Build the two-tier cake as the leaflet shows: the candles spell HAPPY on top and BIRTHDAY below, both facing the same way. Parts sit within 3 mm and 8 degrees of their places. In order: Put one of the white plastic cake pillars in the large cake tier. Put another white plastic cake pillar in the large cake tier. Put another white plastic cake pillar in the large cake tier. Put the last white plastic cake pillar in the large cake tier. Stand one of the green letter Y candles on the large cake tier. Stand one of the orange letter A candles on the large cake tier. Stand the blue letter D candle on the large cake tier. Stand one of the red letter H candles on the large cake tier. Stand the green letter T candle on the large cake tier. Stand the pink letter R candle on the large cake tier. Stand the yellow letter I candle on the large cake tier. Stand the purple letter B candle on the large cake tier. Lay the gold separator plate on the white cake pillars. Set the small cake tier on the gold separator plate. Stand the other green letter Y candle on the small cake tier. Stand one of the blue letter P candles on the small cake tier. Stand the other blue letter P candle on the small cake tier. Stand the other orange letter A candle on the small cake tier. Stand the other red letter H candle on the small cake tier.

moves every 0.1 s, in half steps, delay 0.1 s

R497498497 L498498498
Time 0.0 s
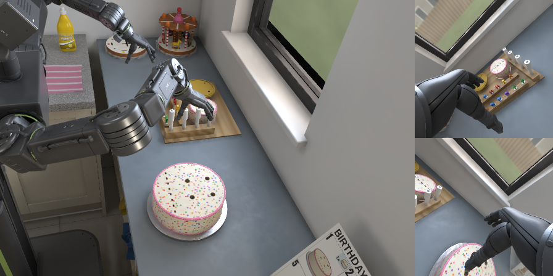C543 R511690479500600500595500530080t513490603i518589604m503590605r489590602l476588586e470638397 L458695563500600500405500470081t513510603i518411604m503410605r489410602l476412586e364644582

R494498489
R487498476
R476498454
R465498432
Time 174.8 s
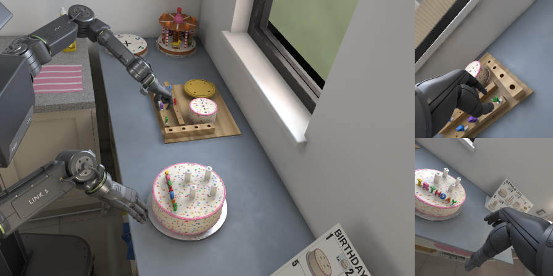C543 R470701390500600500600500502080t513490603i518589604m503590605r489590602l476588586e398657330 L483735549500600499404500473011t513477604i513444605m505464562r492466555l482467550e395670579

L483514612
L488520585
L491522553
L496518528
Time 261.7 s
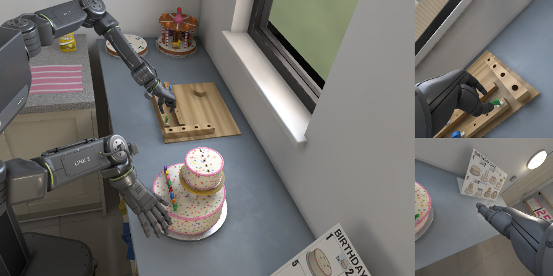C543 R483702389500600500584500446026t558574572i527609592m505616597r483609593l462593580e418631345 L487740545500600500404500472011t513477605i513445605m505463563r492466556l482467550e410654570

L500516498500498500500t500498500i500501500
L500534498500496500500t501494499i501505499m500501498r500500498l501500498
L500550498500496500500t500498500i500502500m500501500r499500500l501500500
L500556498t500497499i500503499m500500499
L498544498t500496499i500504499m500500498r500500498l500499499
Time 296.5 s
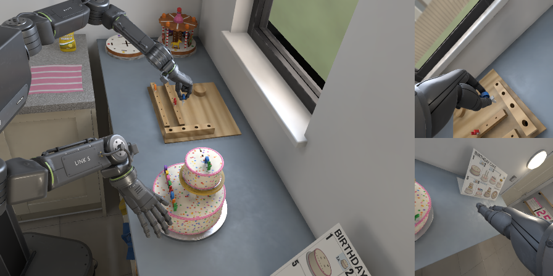C543 R483702389500600500584500446026t558574572i527609592m505616597r483609593l462593580e418631345 L503713531502600500403502474000t513467605i513451605m506463556r492465549l482465545e420648565

L528456365
L528458363e580476427
L526458363500502498500e579470420
L526458365e575468412
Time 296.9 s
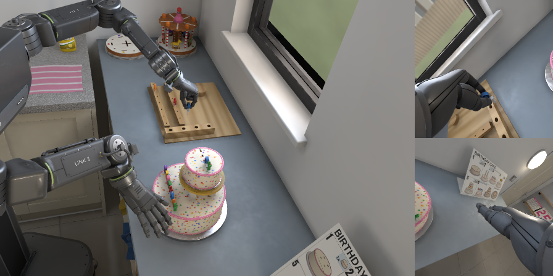C543 R483702389500600500584500446026t558574572i527609592m505616597r483609593l462593580e418631345 L508707509502600500403502474000t513467605i513451605m506463556r492465549l482465545e433644554

L526458365
L526458365
L526456365
L526458365e555474386
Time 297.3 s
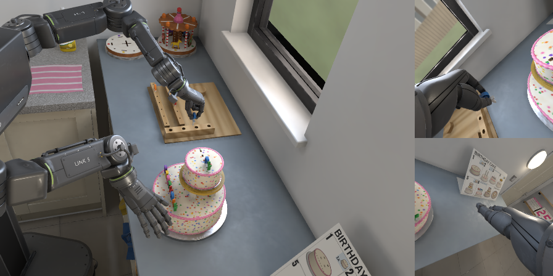C543 R483702389500600500584500446026t558574572i527609592m505616597r483609593l462593580e418631345 L513700487502600500403502474000t513467605i513451605m506463556r492465549l482465545e444640538

L526458365500502498500e549462375
L528458365e539458369
L527460367e531472369
L525466370
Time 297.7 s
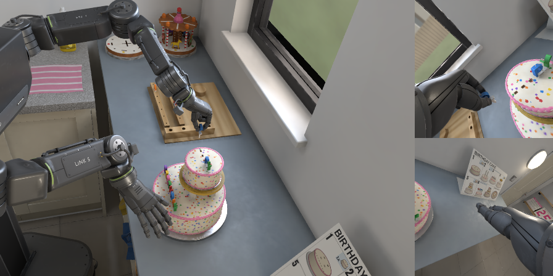C543 R483702389500600500584500446026t558574572i527609592m505616597r483609593l462593580e418630345 L518693465503600501403503475000t513467605i513451605m506463556r492465549l482465545e451634518

L520486391
L513514426500500498500
L506532460
L501530485
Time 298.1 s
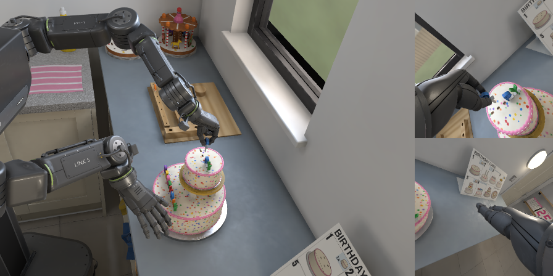C543 R482702388500600500584500446026t558574572i527609592m505616597r483609593l462593580e418631345 L521692447503600501403503475000t513467605i513451605m506463556r492465549l482465545e453636503

hold
hold
L498502502
hold
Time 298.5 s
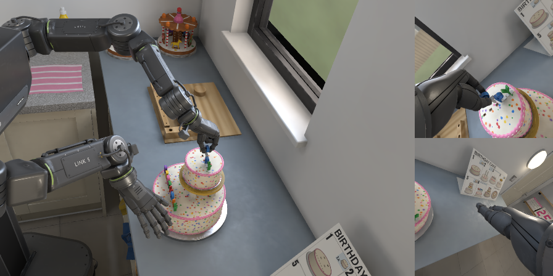C543 R482702389500600500584500446026t558574572i527609592m505616597r483609593l462593580e418630345 L522695446503600501403503475000t513467605i513451605m506463556r492465549l482465545e454638502

hold
hold
hold
hold
